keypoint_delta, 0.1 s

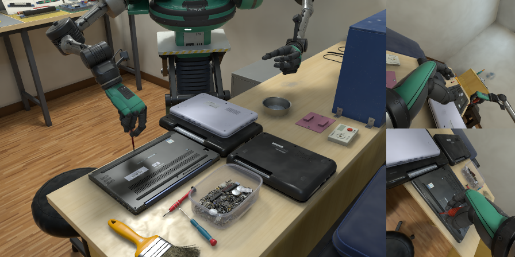R -183 495 827, -16 99 3, 90 16 -41, 9, tips 16 33 124, 24 58 125, 6 56 125, -10 43 56, -22 42 51. L 239 377 1042, -89 2 -46, -46 3 89, 42, tips 15 -18 124, 23 -75 126, 6 -75 125, -10 -40 66, -21 -39 60. Base. Camera 584, -1 51 86, 100 2 0

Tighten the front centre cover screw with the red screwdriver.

R498503493516502516491499511t503516495i498490496m500496498r500500500l500500500 L500500500498500503502500495t500500500m500500500r500500500l500500500
